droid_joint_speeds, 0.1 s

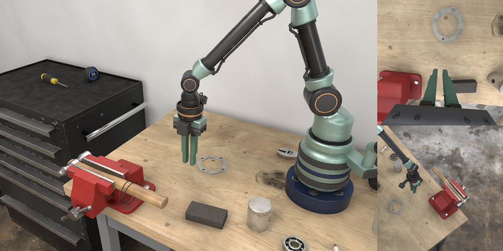R joints 18 17 121 41 -65, 344 -115 95, 2 -1 -100, -72 69 -2, 12. Camera 517 614 618, -20 -85 -48, -97 23 -1

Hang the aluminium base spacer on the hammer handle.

[0.37, 0.39, -0.46, 0.78, 0.98, 0.85]
